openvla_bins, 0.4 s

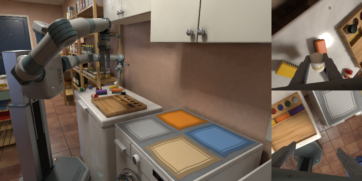R -190 -146 1111, 0 96 27, -6 27 -96, 128. L -176 -85 1803, -7 99 -14, 3 -14 -99, 41. Base. Camera 505, 0 -96 -27

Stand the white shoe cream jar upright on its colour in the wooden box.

128 128 128 128 128 128 255 155 142 69 116 158 98 72 128 128 128
